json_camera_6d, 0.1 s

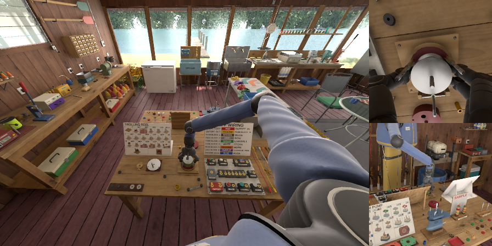R 31 317 1022, -1 77 63, -98 -15 16, 57, tips 0 -40 168, 15 39 170, -15 40 169. Base. Camera 937, 0 -77 -63
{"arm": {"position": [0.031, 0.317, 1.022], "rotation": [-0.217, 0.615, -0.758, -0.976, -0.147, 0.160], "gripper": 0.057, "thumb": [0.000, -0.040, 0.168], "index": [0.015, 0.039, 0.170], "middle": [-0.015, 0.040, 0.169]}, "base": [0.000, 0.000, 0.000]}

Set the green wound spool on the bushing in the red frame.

{"arm": {"position": [0.031, 0.321, 1.025], "rotation": [-0.216, 0.616, -0.758, -0.976, -0.147, 0.159], "gripper": 0.042, "thumb": [0.000, -0.016, 0.159], "index": [0.015, 0.022, 0.165], "middle": [-0.015, 0.021, 0.163]}, "base": [0.000, 0.000, 0.000]}
